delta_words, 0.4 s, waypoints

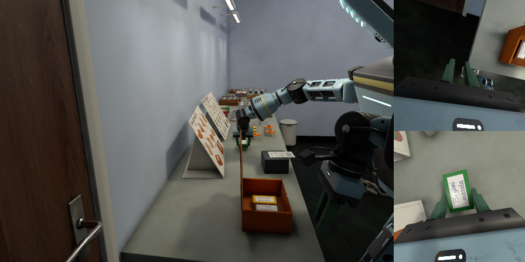R 252 514 1529, 11 87 49, 98 -1 -19, 54. L 253 352 514, -26 96 5, 18 0 98, 22. Base. Camera 552, -1 27 96, 100 4 0

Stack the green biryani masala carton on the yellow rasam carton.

R right 21 up 72 near 88 ccw 14 close 4 L right 1 tipaway 0 B500500500
